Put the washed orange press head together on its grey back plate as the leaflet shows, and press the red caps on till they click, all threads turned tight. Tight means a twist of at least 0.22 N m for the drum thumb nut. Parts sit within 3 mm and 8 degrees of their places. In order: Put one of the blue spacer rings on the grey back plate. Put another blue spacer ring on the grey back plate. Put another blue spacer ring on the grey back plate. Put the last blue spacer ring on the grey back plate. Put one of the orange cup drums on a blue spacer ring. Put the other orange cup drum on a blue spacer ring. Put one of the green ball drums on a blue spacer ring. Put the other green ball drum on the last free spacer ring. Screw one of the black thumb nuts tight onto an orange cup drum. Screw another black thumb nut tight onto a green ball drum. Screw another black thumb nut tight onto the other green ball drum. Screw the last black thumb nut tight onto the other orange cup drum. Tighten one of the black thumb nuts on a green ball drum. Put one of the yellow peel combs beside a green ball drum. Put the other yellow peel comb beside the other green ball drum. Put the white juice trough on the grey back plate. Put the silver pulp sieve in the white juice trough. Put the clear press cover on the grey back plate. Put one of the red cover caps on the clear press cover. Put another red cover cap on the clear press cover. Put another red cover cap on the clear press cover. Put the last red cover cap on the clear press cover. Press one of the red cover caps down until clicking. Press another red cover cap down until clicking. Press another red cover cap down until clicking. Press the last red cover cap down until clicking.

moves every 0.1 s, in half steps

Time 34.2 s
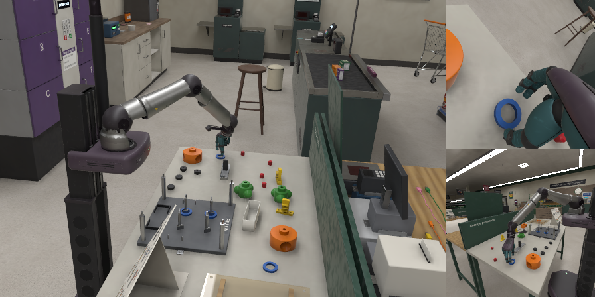C524 R504731767500600500477500597058t515510624i524583625m506583625r490540566l478539559e469621691

R497538498
R499532497
R499520497
hold
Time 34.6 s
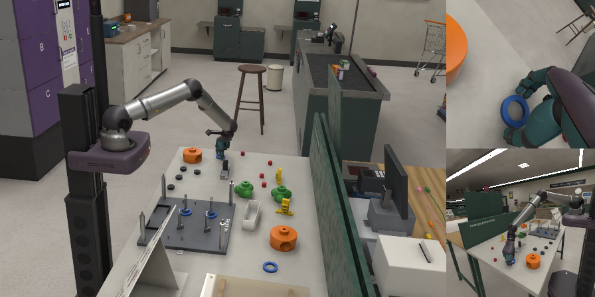C524 R504737767500600500477500597057t515511624i524583625m506583625r490540566l478539559e469626692

hold
hold
Rt500506500i500495500m500495500
R497500498498498499500
Ri500495500
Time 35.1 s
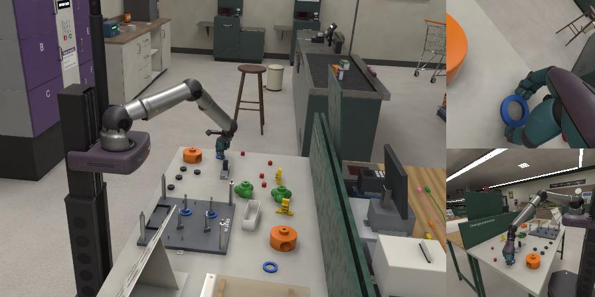C524 R504736767500600500477500597049t515515624i524580625m506579625r490540566l478539559e470626692

R497500498500500500500t500504500i500495500m500495500
Rt500504500i500495500m500495500
Rt500499500i500495500
Rt500502500i500499500m500499500
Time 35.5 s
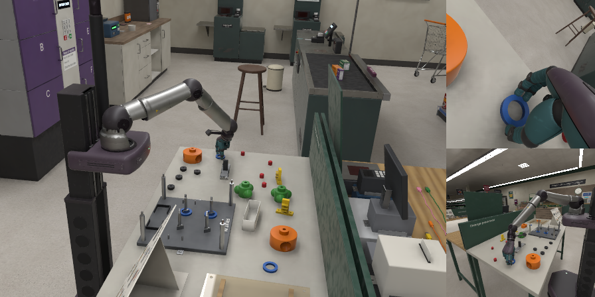C524 R504736767500600500477499597046t515515624i524577626m506576625r490540566l478539559e469626692

Rt501507499i499498499m500498499r500501498l500501499
Rt501511499i499498499m500498499r500500497l501500497
Rt501510499r500500497l501501497
R497490498i500496500m500496499r500500497
R497474498r500500497l501501498
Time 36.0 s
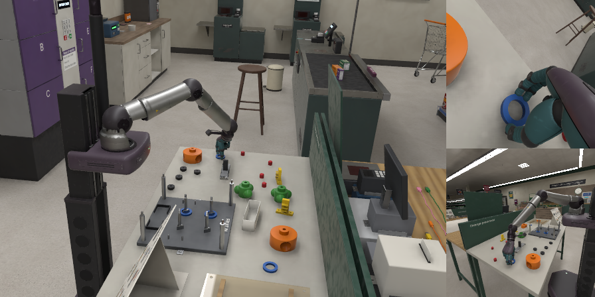C524 R504736767500600500477500597045t515517624i524577625m506577625r490540562l479540556e469626692

R495454485500500500500i500495500r500500497l500500498e499460486
R490436465e501434470
R485432434t500508499r500501497l500500498e505416452
R480434406e506406434
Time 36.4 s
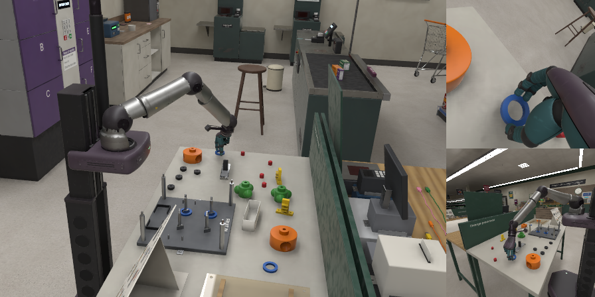C524 R503729764500600500477500597044t515517624i524577625m506576625r490540560l479540555e469616688

R474444384r500501498l500501498e506408421
R471454370e505414411
R469462365r500501498l500501498e502424409
R470468363e500434408
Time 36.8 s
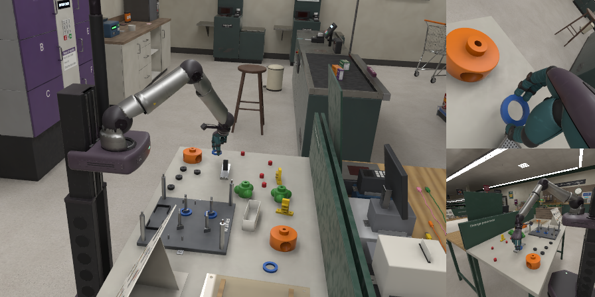C524 R499719742500600500477500597044t515517624i524577625m506576625r490541557l478541552e470601673

R471474361e498442407
R469476360r499502499l500501499e495448407
R469480360e490452409
R468480362e486456411
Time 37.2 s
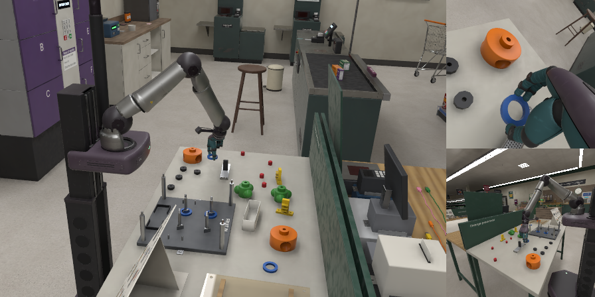C524 R494715718500600500477500597044t515517624i524576625m506576625r490543556l478542551e469591656

R468482362e481460416
R469482360e476462417
R469482360499506502500e471462419
R469480360499518502500e463462416
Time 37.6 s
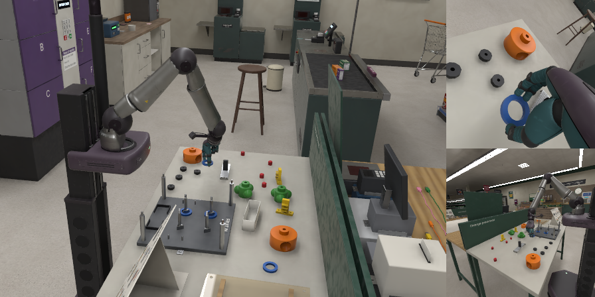C524 R489713698500600500477500597044t515517624i524576625m506576625r490543555l478542550e465584641

R469480360499534502500e454460411
R469482360500552500500
R468482362500564500500
R468482362498570499500
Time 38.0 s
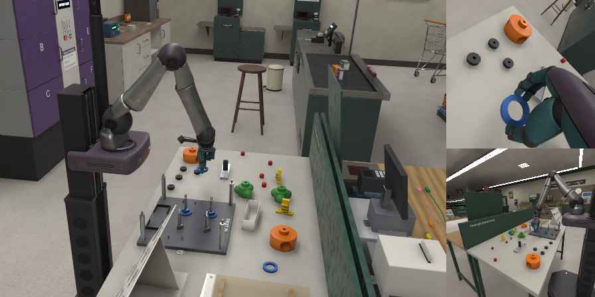C524 R484709672500600501504499600044t515517624i524576625m506576625r490543555l478542550e456577625

R469482360497570501500
R469482360499570502500e418468430
R470482363500570500500
R470482363500572500500
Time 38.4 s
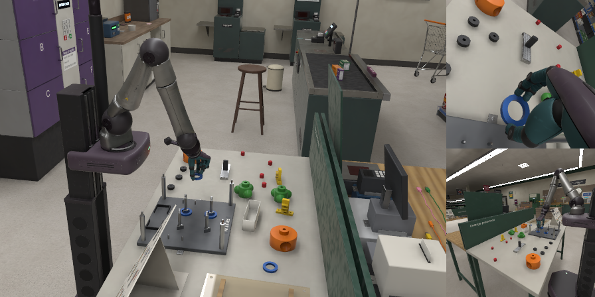C524 R479706648500600501544500590044t515517624i524576625m506576625r490543555l478542550e442572612

R468484362498572499500
R468486362499572502500
R468488362499570502500
R471490361500570500500
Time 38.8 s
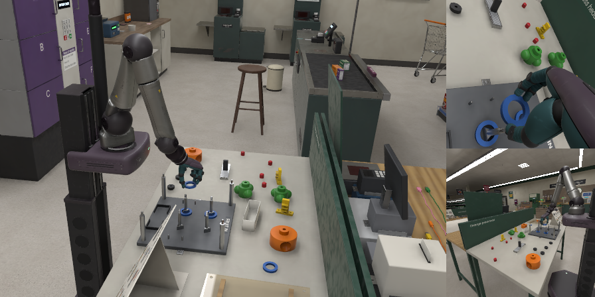C524 R474704627500600500574500567044t515517624i524576625m506576625r490543555l478542550e431568608

R471496361498568499500
R470504363498566499500e468502468
R473526378499552502500e488520445
R479560405499534502500e514548416
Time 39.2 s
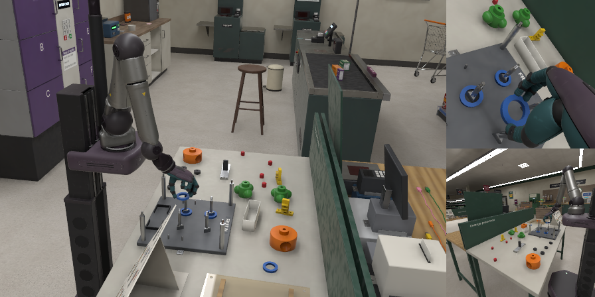C524 R469704602500600500596500529044t515517624i524576625m506576625r490543555l478542550e425568603

R486588439e539572400
R493602468e551588403
R497594489498502499500
R497576501
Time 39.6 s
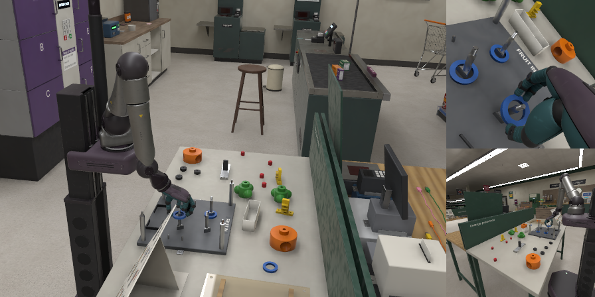C524 R467720593500600501597500523044t515517624i524576625m506576625r490543555l478542550e432581586

R498552503
hold
hold
hold
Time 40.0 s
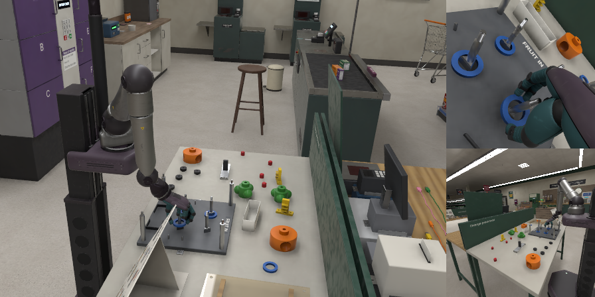C524 R467727594500600500597500522044t515517624i524576625m506576625r490543555l478542550e436587582

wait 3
R498500503
R500500504
Rt502508499
hold
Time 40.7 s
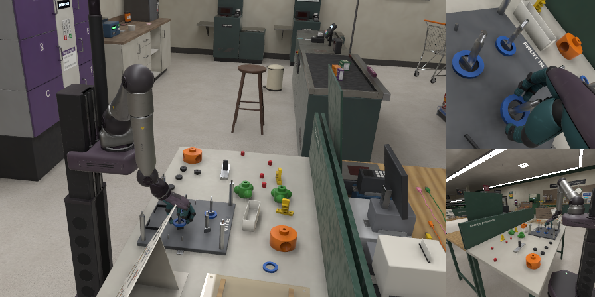C524 R467727594500600500597500523044t515517624i524576625m506576625r490543555l478542550e436588582

hold
R498502499501500503500
R497506498502500504500
R498512499
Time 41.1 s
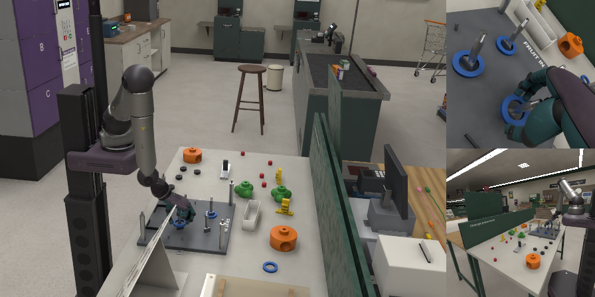C524 R467727594499600500597501523044t516517624i524577625m506576625r490543555l478542550e436588582

R497516501
R497518501t499509499m500497500
R497518501
R500516500
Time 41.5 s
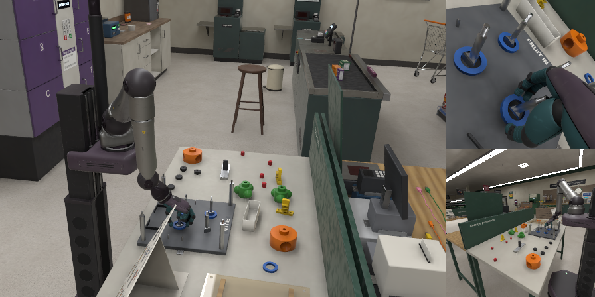C524 R467730594498600501597501523044t515517624i524577626m506577625r490543555l478542550e438591580

R500514500
R499510502
hold
hold
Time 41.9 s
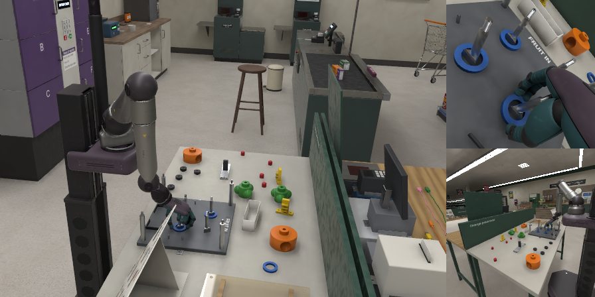C524 R467732594498600501597501523044t514517624i524577626m506577625r490543555l478542550e439593579

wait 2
Rt501506499i499497499
R497498501500498500500t500502500i500499500m500499500
Rt500499500i500501500m500501500
R498496499500500500500t500497500i500503500m500504500
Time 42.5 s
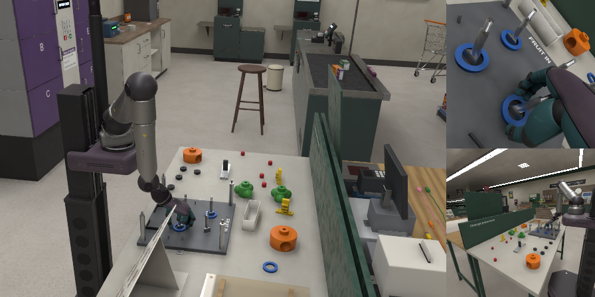C524 R467732594498600501597501523046t514516624i524577625m506577626r490543555l478542550e439593579

R500480500t500495500i500505500m500505500
R500460500t500494500i500506500m500506500r500498504l501498503
R503434502t500496500i500504500m500503500l500499503
R509414501r500498507l501498506
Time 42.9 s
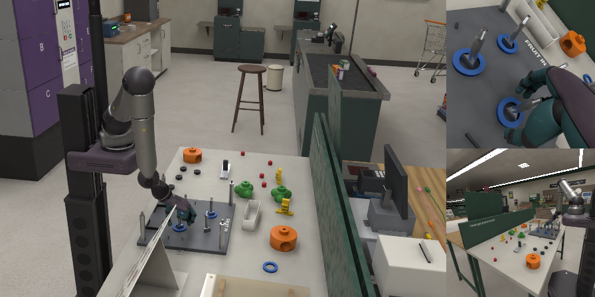C524 R467727594498600501597501523058t514511624i524583625m506583626r490542558l478541553e436587582

R524398498t501500500r500500504l500499503
R542392494r500500502l501498503
R571404492r500500502l501499503
R594426489
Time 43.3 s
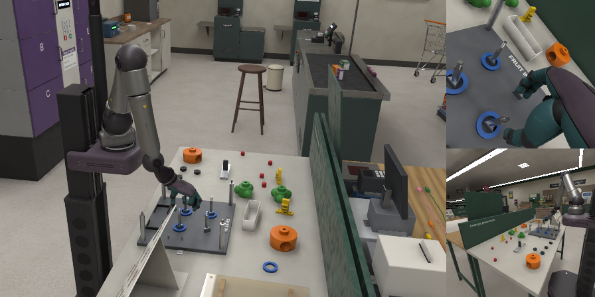C524 R474710593498600501597501523058t515510624i524584625m506583626r490541563l479539557e429573596

R615460488r500500502
R625488484r500500502l500500501
R628510479
R628520474500504500500r500499501e572546483
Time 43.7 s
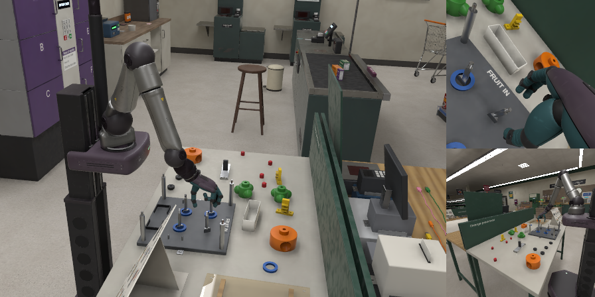C524 R494705590498600501597502523058t515510624i524584625m506583626r490541565l479539559e436574599

R624526465500512500500e570550482
R619528457499522497500
R614528446499534497500
R607528437499540497500
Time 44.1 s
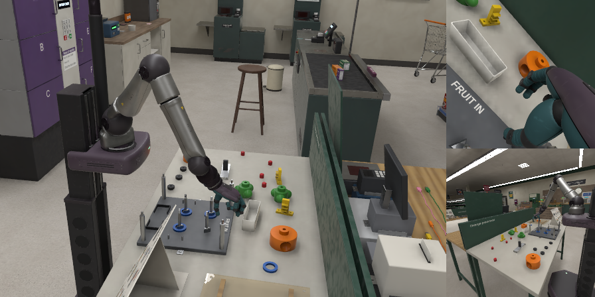C524 R515710583498600501599502513058t515510624i524584625m506583626r490540566l479539559e448583597

R603528425498544499500
R594528416497546498500
R588526407497546498500
R582528402498546496500
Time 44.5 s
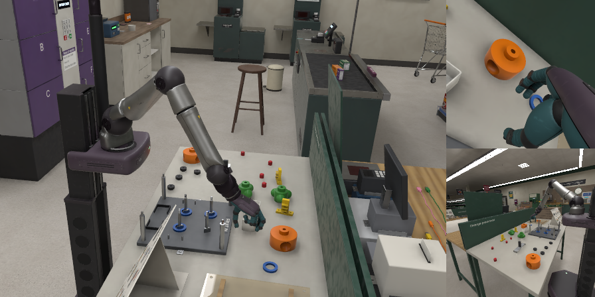C524 R532715569498600501599502487058t515510624i524584625m506583626r490540566l479539559e461593599

R578532400499544497500
R574536399498544499500
R566540409497538498500
R557544424497532498500
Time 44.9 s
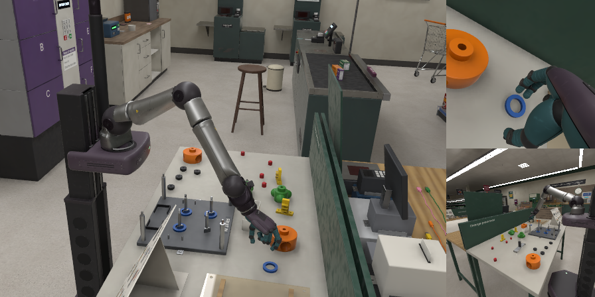C524 R545722553499600501593501463058t515510624i524584625m506583626r490540566l479539559e474608605

R537550447e536586502
R520550470498510499500e520566493
R506536485e507538488
hold
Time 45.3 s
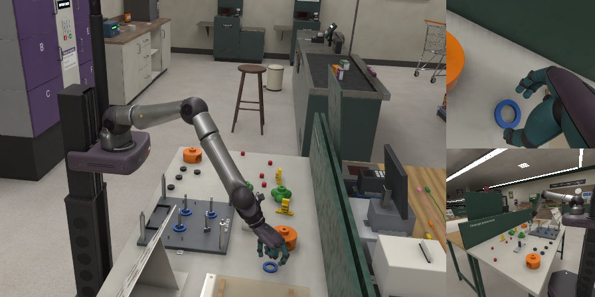C524 R550730546500600500589500455058t515510624i524584625m506583626r490540566l479539559e479620605

hold
hold
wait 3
R496498500
hold
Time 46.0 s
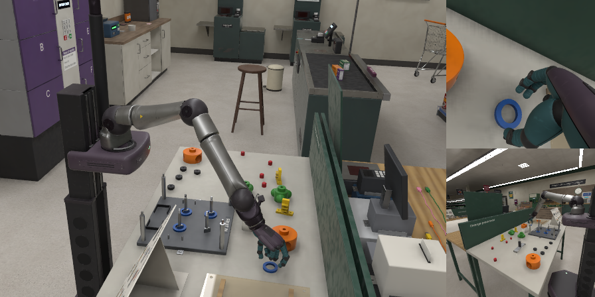C524 R550730545500600500589500455058t515510624i524584625m506583626r490540566l479539559e479621604

hold
hold
R497514501i500499500
R497528501
R497538501
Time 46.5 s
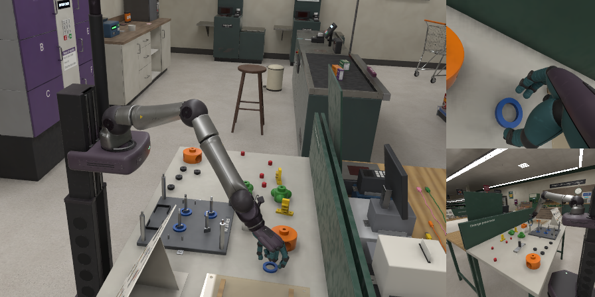C524 R550732545500600500589500455058t515510624i524583625m506583626r490540566l479539559e479622603

R499532502
R497520501
hold
R497502501
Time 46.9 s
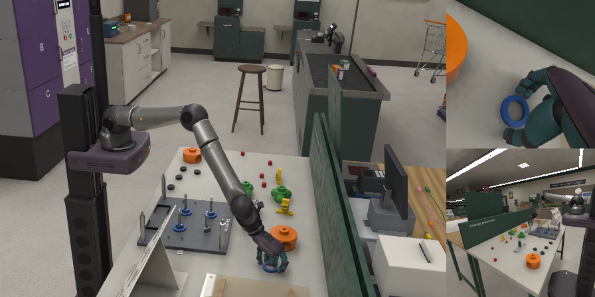C524 R550736545500600500589500455057t515510624i524583625m506583625r490540566l479539559e479625602

hold
hold
Rt500505500i500495500m500495500
R497500501
Rt500505500i500495500
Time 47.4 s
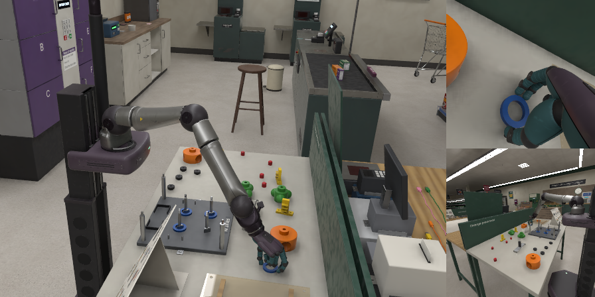C524 R550736545500600500589500455050t515514624i524579625m506579625r490540566l479539559e479625602

Rt500505500i500495500m500495500
Ri500495500m500495500
Rt500504500i500495500m500495500
Rt500501500i500499500m501500500
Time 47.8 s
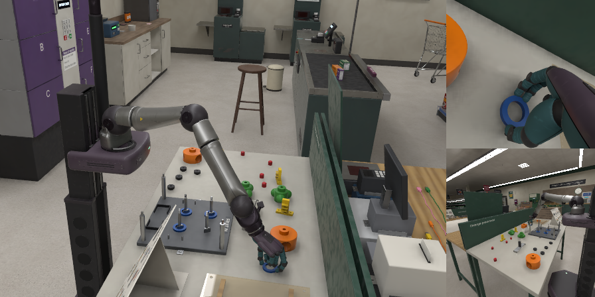C524 R550736545500600500589500455045t515515624i524576626m506575625r490540566l479539559e479625602

Rt500506499i499498499m500499499r500500499l500501499
Rt500510499i499496499m500497499r500500497l501500497
Rt500509499l501501497
R496492502t501509499m500496499r500500497
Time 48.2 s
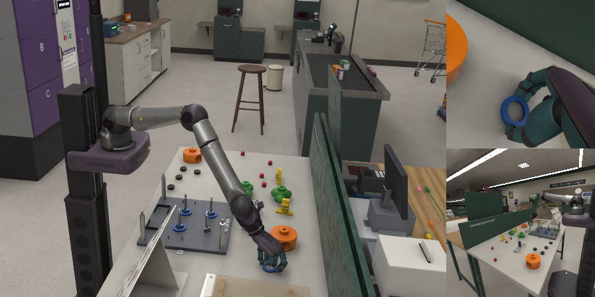C524 R550737545500600500589500455044t515516624i524576625m506575625r490540563l479539556e479625602

R495476504i500495500m500495499r500500497l501501498
R490460517500494500500l500500498
R481448542500486500500r500500497l500500498
R466446571500474500500e459412483
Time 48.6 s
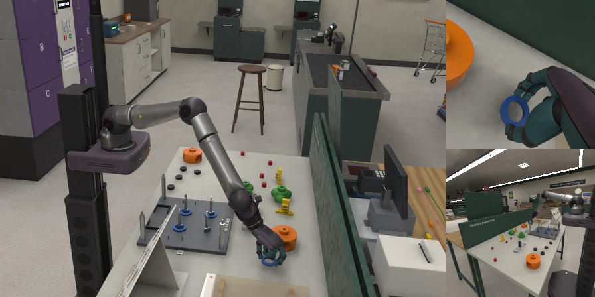C524 R549731549500600500591500459044t515516624i524576626m506575625r490540560l479540554e478619603

R456444597500462500500t500509499m500496499r500501497l500501498e441400471
R448444611500454500500
R441444619500450500500
R431446617502450501500r500501498l500501498
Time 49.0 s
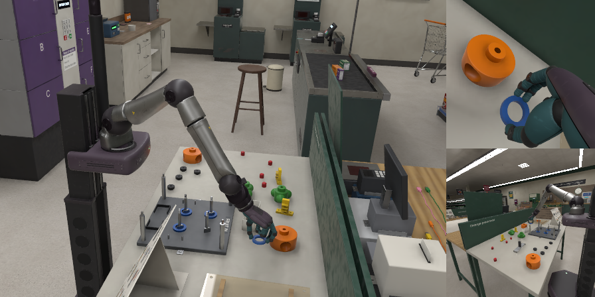C524 R540721567500600499599500484044t515516624i524576626m506575625r490541558l478541552e467602598

R420444608502452501500
R404444595502460501500e420422487
R391444578r500502499e407422481
R380446560e398426481
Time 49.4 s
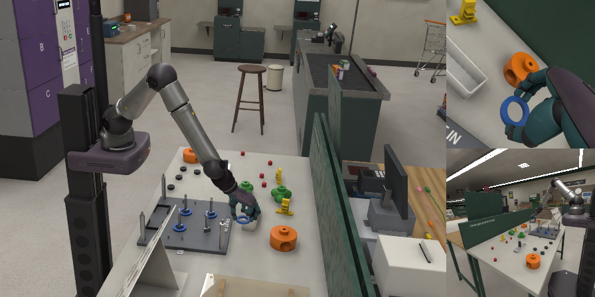C524 R525712583500600499600500504044t515516624i524576626m506575625r490542556l478542551e453588595

R371448544503496499500e399428495
R366456534e405434508
R360468528
R376502523
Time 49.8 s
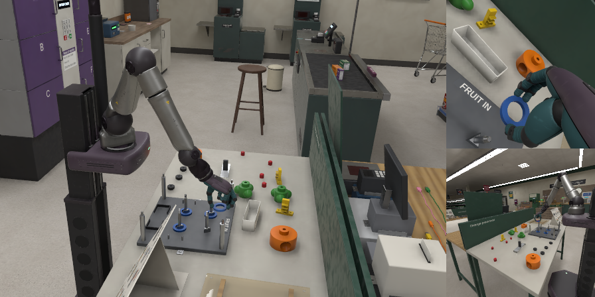C524 R503704589501600500600499506044t515516624i524575626m506575625r490543556l478542551e436576595

R407550518
R444590509
R473606503
R489596499499500502500
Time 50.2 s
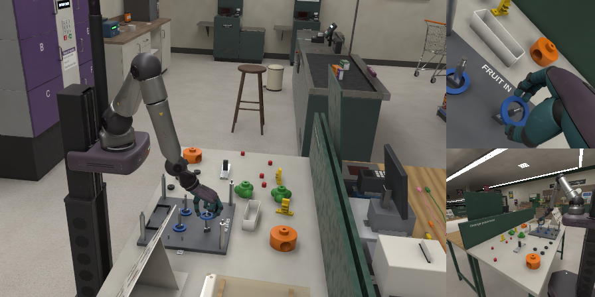C524 R493716591500600501600500506044t515516624i524575626m506575625r490543556l478542551e441580593

R496576500
R497550501
R497526501
hold
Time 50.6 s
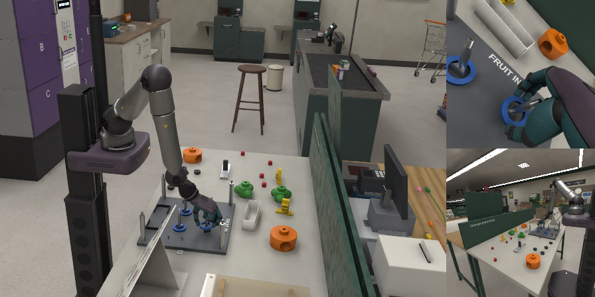C524 R493727591500600500600500506044t515516624i524575626m506575625r490543556l478542551e449589591

hold
hold
R500502500502500501500
R500506500503500502500
R500512500
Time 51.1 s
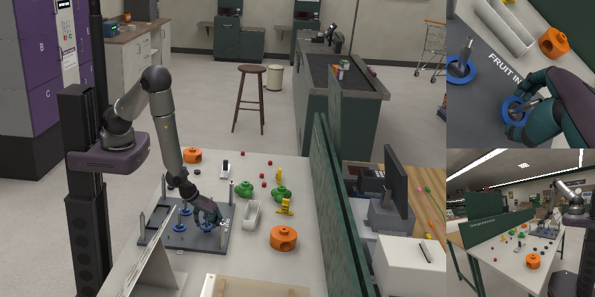C524 R493727591499600501600501506044t515516624i524575626m506575625r490543556l478542551e449589590

R499516502
R499518502
R499518502
R500516500
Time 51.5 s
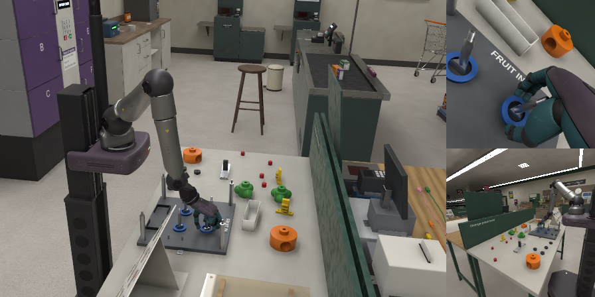C524 R493731591499600502600501506044t515516624i524575626m506575625r490543556l478542551e451592589

R497516501
hold
R497504501
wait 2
Rt500505500i499498500m500498500
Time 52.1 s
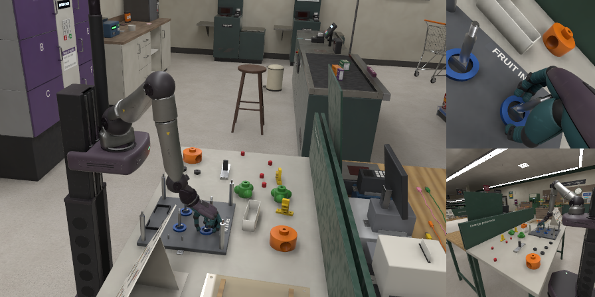C524 R493732591499600502600501506044t515516624i524575626m506575625r490543556l478542551e452594588

R499498502500498500500t500499500i500499500m500499500
R497498501500500500500t500498500i500502500m500502500
R497496501t500496500i500504500m500504500
R497480501t500494500i500508500m500508500r500499502l500499501
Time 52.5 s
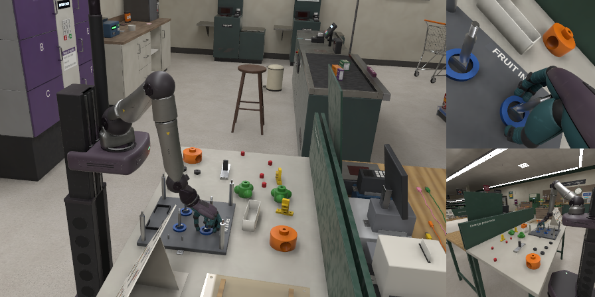C524 R493732591499600502600501506048t515514624i524578626m506577625r490543556l478542551e452594588

R500458500500502500500t500496500r500496503l501498505
R503428499500506500500i500504500r500499505l500499504
R507406500500510500500r500499504l501498504
R517386498500516500500r499501505l501499504
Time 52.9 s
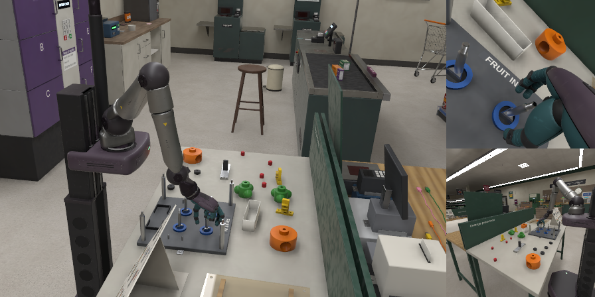C524 R494722591499600502600501503058t515510624i524584626m506583625r490541560l478540555e446585591

R534380497498520499500r500499505l501499504
R561394494498524499500
R591420490498524499500r500500502
R615460485500524500500r500500501
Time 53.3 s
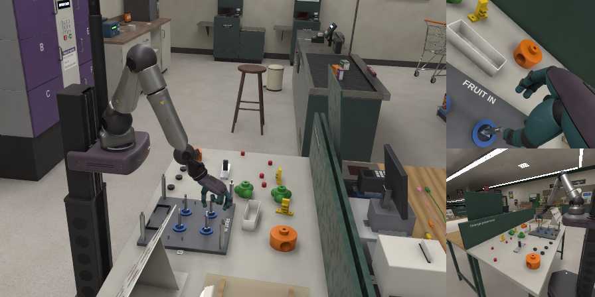C524 R503704590499600501600501490059t515510624i524584626m506583625r490540565l479539559e437575599

R629492484500524500500
R634516483500526500500
R636522484498526499500
R634522483497526498500
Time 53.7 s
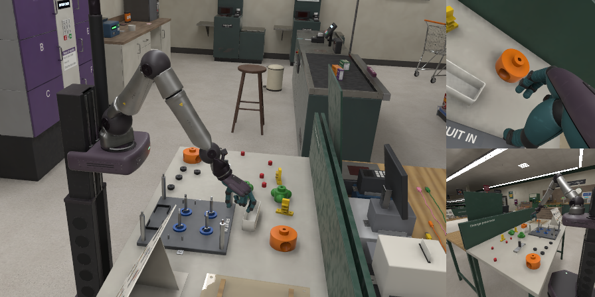C524 R526705586499600502597501475059t515510624i524584626m506583625r490540566l479539559e449581602

R633522482497524498500
R633522482497524498500
R633524482498524499500
R625526484498520499500e573584510
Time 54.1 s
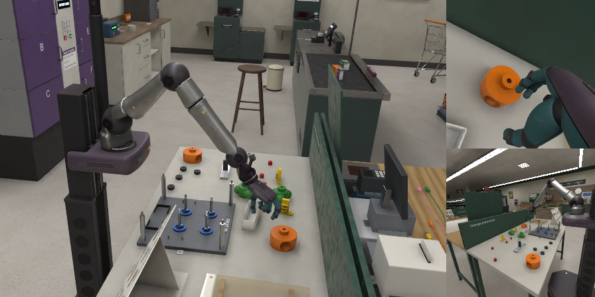C524 R548709583499600501592501462059t515510624i524584626m506583625r490540566l479539559e464592607

R609530486498516499500e562586501
R579536490
R549540491
R522530494499502497500
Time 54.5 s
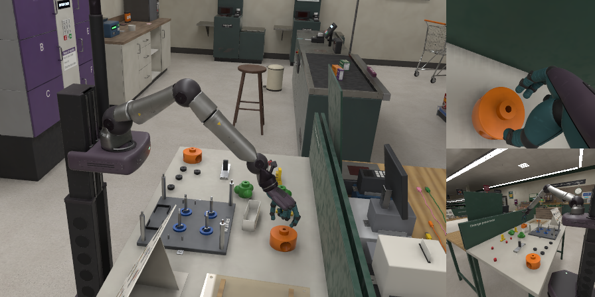C524 R563714581499600500589501455059t515510624i524584626m506583625r490540566l479539559e473605606

R508516498
hold
hold
hold
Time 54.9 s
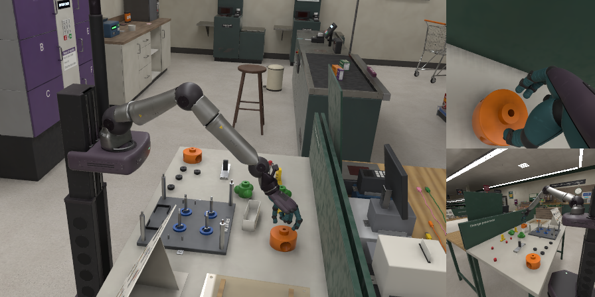C524 R566717581500600500589500455059t515510624i524584626m506583625r490540566l479539559e474607606

R496512500t500505500i500496500m500495500
R496526500500498500500
R496534500t500505500i500495500m500495500
R497532501500500500500t500504500i500495500m500495500
